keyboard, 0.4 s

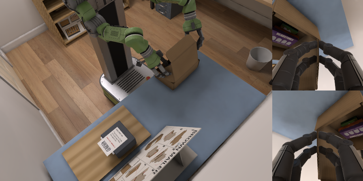R 78 812 587, 56 80 -22, 10 20 98, 0, tips 18 -6 146, 18 7 146, -18 7 146, -18 -6 147. L 248 813 753, 21 80 -56, 98 -20 9, 0, tips 19 7 146, 18 -6 146, -18 -7 146, -18 6 146. Base. Camera 939, -8 85 52, 100 9 0

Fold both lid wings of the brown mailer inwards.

R> d2 f1 w2 i1 e4 l1 L> a2 f1 s1 k1 q5 j1
